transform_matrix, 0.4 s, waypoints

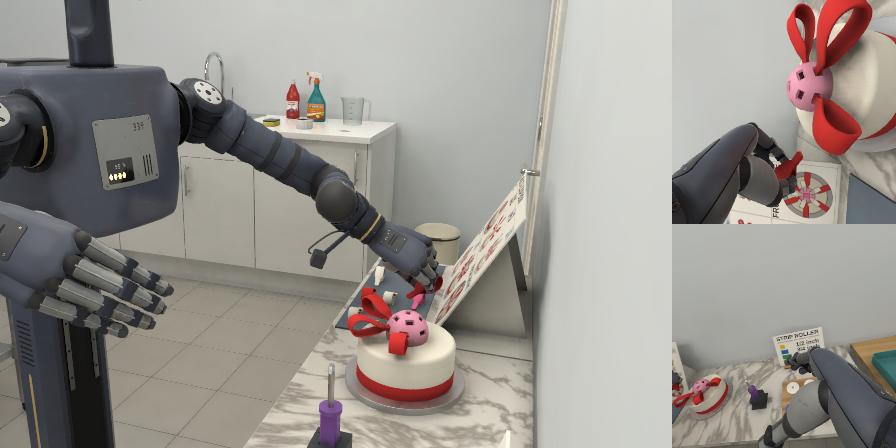R 480 -342 321, 7 76 -64, 100 -9 0, 96, tips 15 -12 123, 21 106 124, 4 106 125, -13 107 122, -28 104 102. L 572 250 126, 22 64 -74, -95 32 -1, 7, tips 15 -30 124, 16 -60 125, 7 -44 69, -10 -41 61, -21 -40 55. Base. Camera 928 -715 545, -47 84 -29, 87 49 2
right matrix: 0.059 0.996 0.071 0.480 0.639 -0.092 0.764 -0.342 0.767 0.000 -0.642 0.321; gripper: 0.096; thumb: 0.015 -0.012 0.123; index: 0.021 0.106 0.124; middle: 0.004 0.106 0.125; ring: -0.013 0.107 0.122; little: -0.028 0.104 0.102
left matrix: -0.231 -0.948 0.220 0.572 -0.701 0.319 0.638 0.250 -0.675 -0.007 -0.738 0.126; gripper: 0.007; thumb: 0.015 -0.030 0.124; index: 0.016 -0.060 0.125; middle: 0.007 -0.044 0.069; ring: -0.010 -0.041 0.061; little: -0.021 -0.040 0.055
base: 0.000 0.000 0.000

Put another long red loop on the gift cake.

left matrix: -0.455 -0.745 0.488 0.641 -0.533 0.667 0.521 0.204 -0.713 -0.023 -0.701 0.129; gripper: 0.000; thumb: 0.016 -0.036 0.123; index: 0.017 -0.054 0.123; middle: 0.007 -0.044 0.067; ring: -0.011 -0.042 0.060; little: -0.021 -0.040 0.054
